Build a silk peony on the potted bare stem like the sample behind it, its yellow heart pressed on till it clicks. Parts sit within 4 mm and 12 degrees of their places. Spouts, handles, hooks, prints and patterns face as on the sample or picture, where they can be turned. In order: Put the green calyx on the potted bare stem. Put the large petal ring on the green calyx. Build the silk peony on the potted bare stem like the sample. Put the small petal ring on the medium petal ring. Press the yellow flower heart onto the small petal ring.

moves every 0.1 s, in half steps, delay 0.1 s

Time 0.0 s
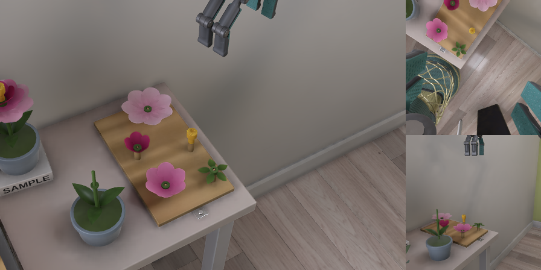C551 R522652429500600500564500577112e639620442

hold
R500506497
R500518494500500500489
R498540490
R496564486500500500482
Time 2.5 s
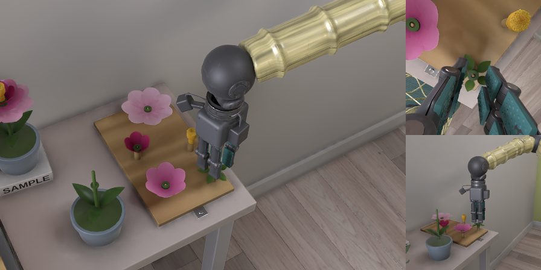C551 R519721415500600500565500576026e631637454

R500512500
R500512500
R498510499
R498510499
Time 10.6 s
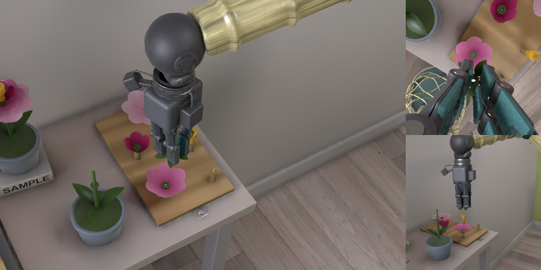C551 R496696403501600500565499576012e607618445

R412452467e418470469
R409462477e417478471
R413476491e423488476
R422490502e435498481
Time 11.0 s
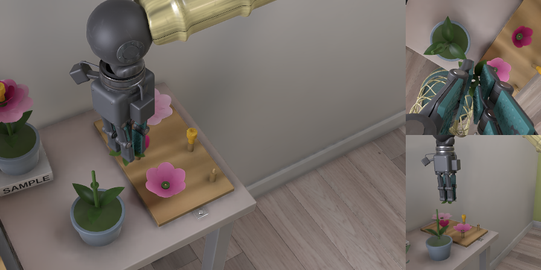C551 R478686396501600500565499576012e589611438

R442496506e454502489
R465498504
R485500503
hold
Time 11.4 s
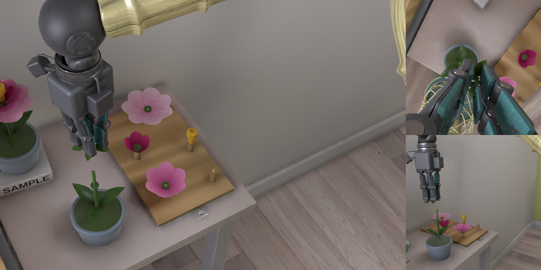C551 R465684396501600500565500576012e578611435

hold
hold
R503500490
R507502480
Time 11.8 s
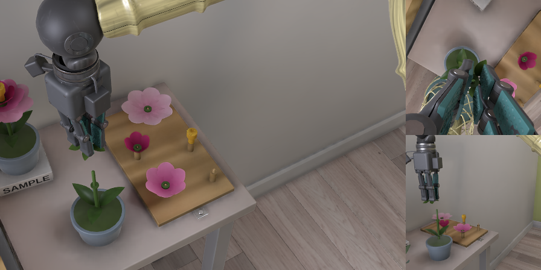C551 R464685397500600500565500576012e578611435

R512502465
R515504455
R512510465e500498497
R507514482
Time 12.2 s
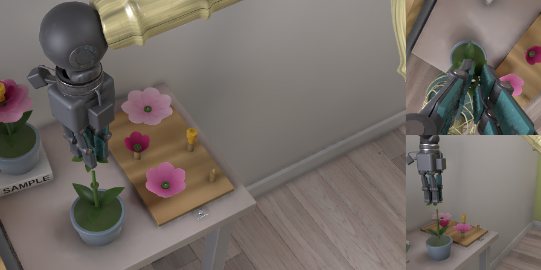C551 R466685390500600500565500576012e578609433

R502512494
hold
hold
R500500500
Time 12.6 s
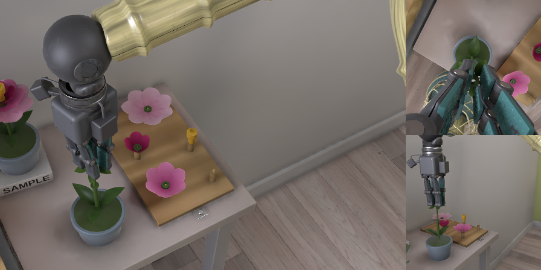C551 R467687388500600500565500576012e577609433

hold
R500504500
R500510500
R500512500
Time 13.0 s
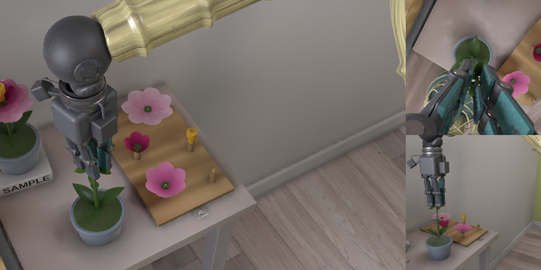C551 R467688388500600500565500576012e577609433

R498512499
R500510497
R501512498
R500512500
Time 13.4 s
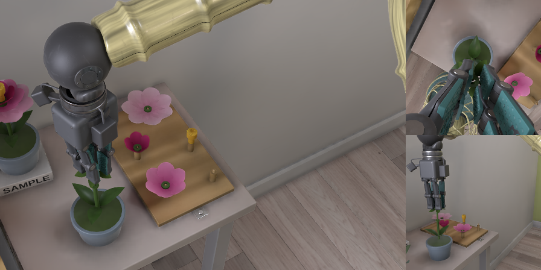C551 R467690388500600500565500576012e577610433

R500512500
R500512500
R500510500
R500510500e498508506
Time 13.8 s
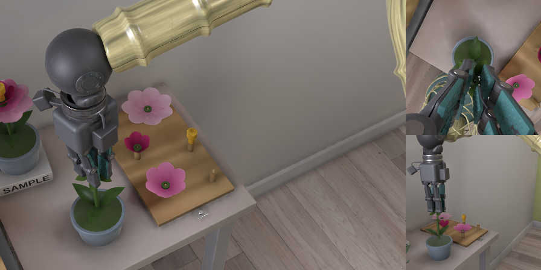C551 R467693388500600500565500576012e576610433

R500512500
R500512500
R500510500
R500510500
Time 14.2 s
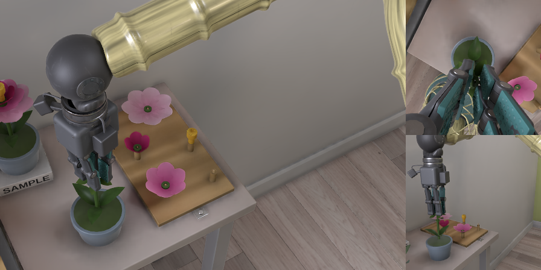C551 R467696388500600500565500576012e575612434

R500512500
R500512500
R500512500
R500510500
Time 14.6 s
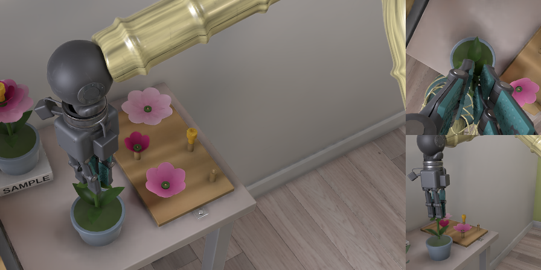C551 R467698388500600500565500576012e575612435

R500512500
R500512500
R500512500
R500500500
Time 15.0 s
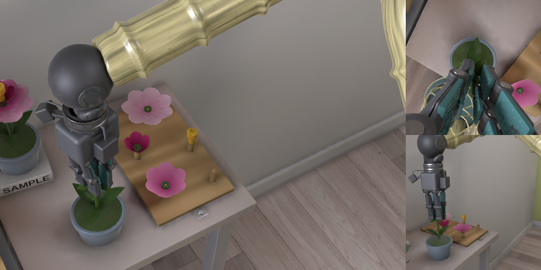C551 R467700388500600500565500576012e574612435

hold
hold
hold
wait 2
R500498500500500500516
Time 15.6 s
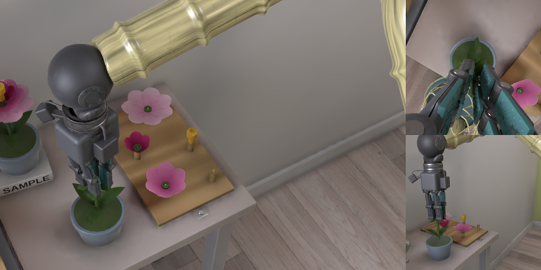C551 R467700388500600500565500576012e574612434

R500496500
hold
hold
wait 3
R501488498
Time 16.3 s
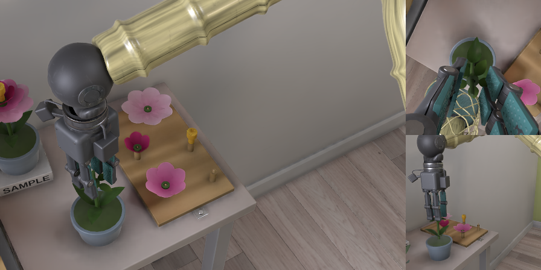C551 R467699388500600500565500576028e575612434

R501474498
R500452500e512488495
R500436503499502502500e520488496
R508442518495502506500
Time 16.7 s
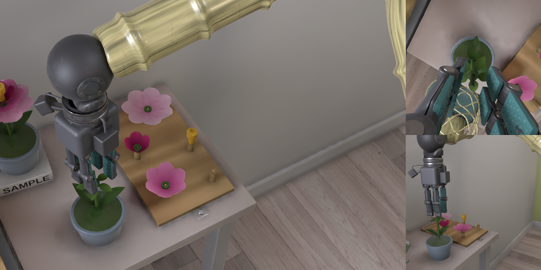C551 R467694388500600500565500576028e576610433

R518460534491502511500
R530482560487504515500e581532546
R536498578483506520500e600554562
R540508582479506524500e610570566
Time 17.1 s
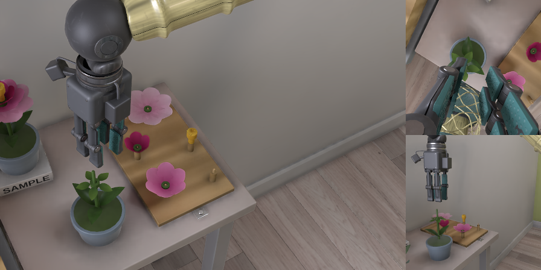C551 R470685393494600495566507574028e588612438

R538512578478506526497e611576558
R537516571478506526500e606582552
R533520566479508524500e600582544
R532522561479508524500
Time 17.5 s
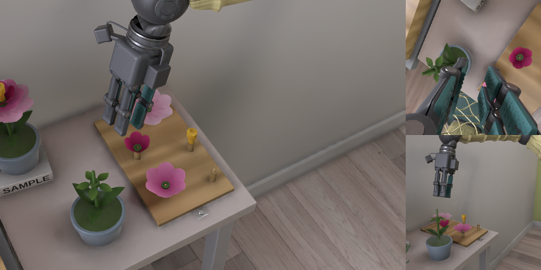C551 R478686410476595481566530569025e612628451

R531524559478506526500
R531524559479506527500
R531526559478508526497
R530524557478508526497
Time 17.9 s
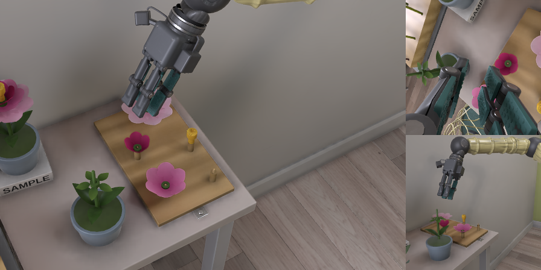C551 R486692425455583467561555557025e632646457

R528524556478506526500e574586506
R530524557479506524500e572586502
R531526559478508526500
R532526561479508527500
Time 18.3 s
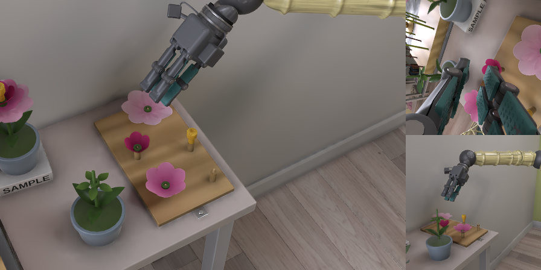C551 R493697438439567457551574544022e648664459

R535526564479506527500
R535528567478506526500
R536536568478506526497
R529552564479506524500
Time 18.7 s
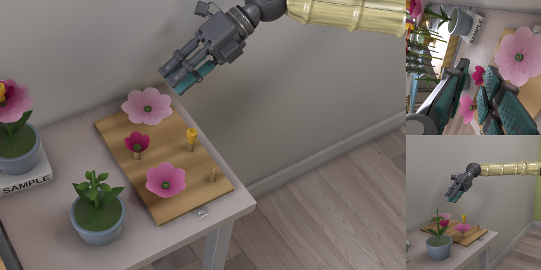C551 R500703452426546451537589528022e661678456

R521566555480506523500
R507576532486506517500
R494574510491504511500
R489556498
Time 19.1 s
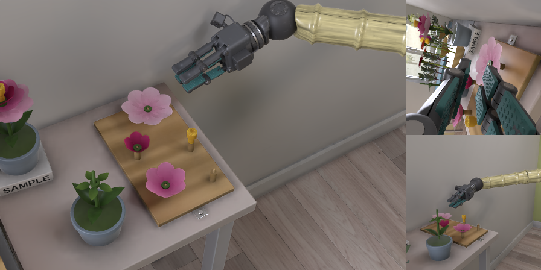C551 R505716464418527450523596514019e666686455

R490534494
R495512493
hold
R500500500
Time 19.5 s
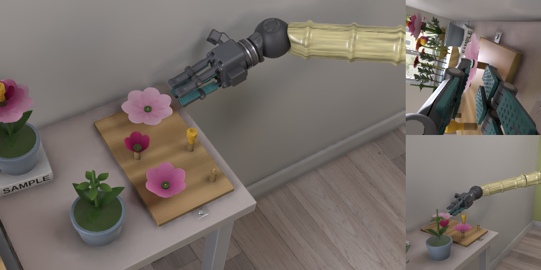C551 R503725463417524450521597512019e664688456

hold
R498498499
R490500494
R482504487
R475506483
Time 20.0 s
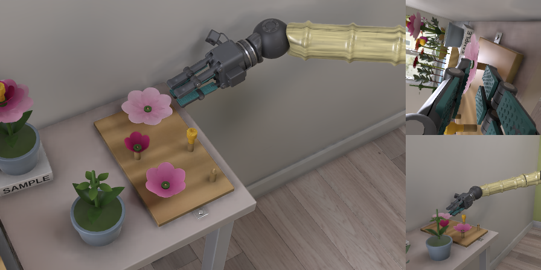C551 R502725463417524450521597512019e663688456

R472506481
R473506482
R478506486
R488504492
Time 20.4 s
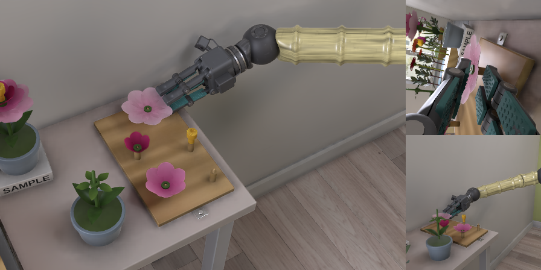C551 R496727459417524450521597512019e659687458

hold
hold
R501498498500500500490
hold
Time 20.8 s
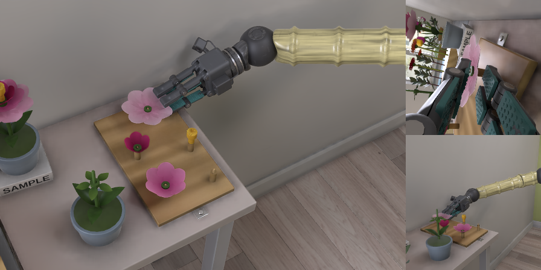C551 R495727459417524450521597512019e657687458

hold
R498500499
R498500499500500500491
hold
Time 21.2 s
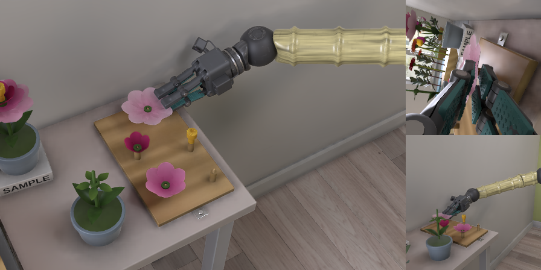C551 R495727458417524450521597512005e657687458

hold
hold
hold
hold
R500498500
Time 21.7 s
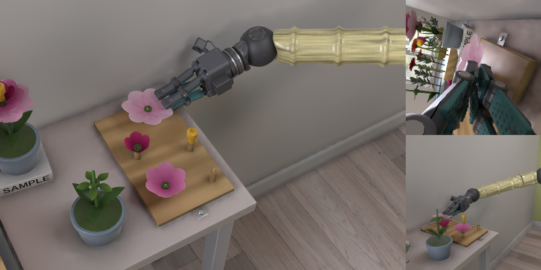C551 R495727458417524450521597512003e657687458

R498492499e503508500
R498486499e504502498
R500478500e504496498
R498470499
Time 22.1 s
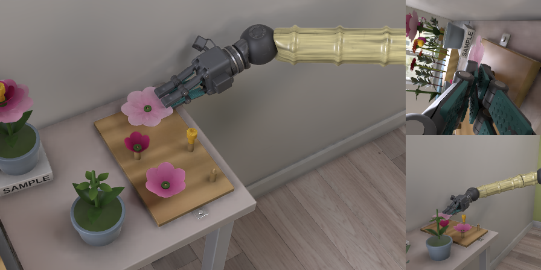C551 R495726458417524450521597512003e658688458

R502470501
R503474500
hold
hold
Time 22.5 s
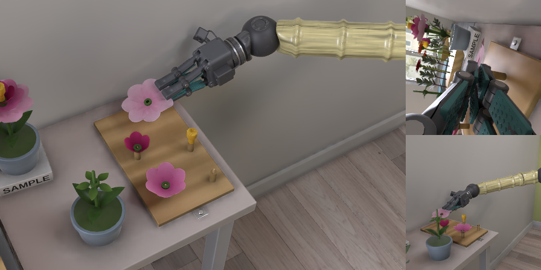C551 R495720459417524450521597512003e659686458

R498500499
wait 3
R500498497
hold
hold
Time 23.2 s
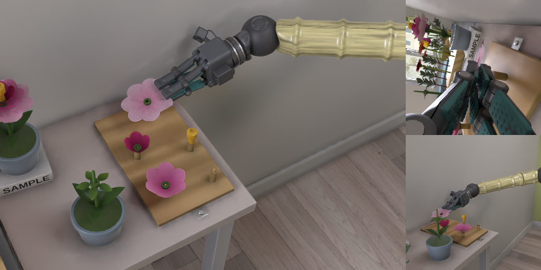C551 R495720458417524450521597512003e658686458

hold
R498490499
R500480497
R497462492500498500500
R493448483497496503500
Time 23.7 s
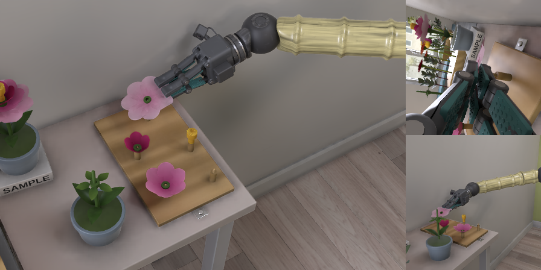C551 R495717458417524450521597512003e659686458

R483444464495490506500
R475448444491484508500
R466454429489478509500
R466460423487474512500
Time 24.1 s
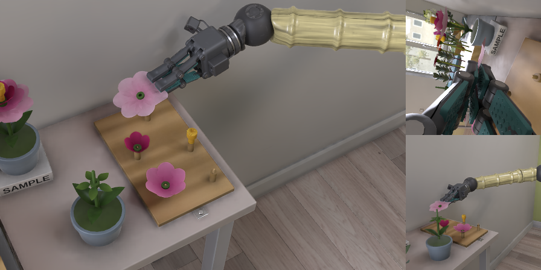C551 R491706449421518441516598509003e656683459

R466462423485474514500
R466464426485474514500e439514519
R466466426485474514500
R467470424484472513500
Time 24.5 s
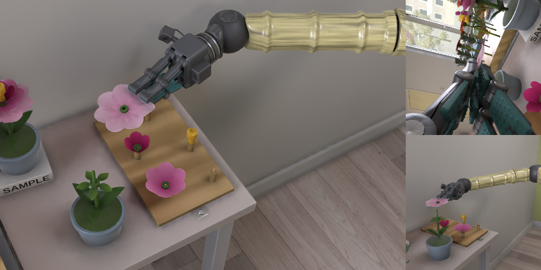C551 R484698433433505426505600501003e644684463

R468472420484472513500
R470476416487474512500
R472484413487476512500
R475490415488480511500
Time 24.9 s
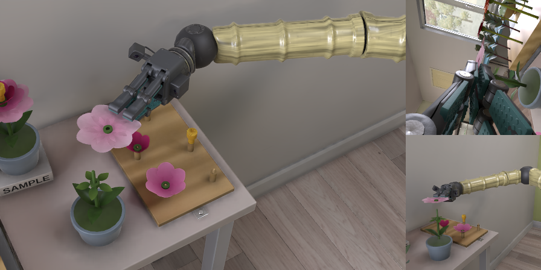C551 R477692416449491414497600491003e629686466

R479496426492486506500
R484500439496492505500
R490502457497496503500
R494502474e489510501
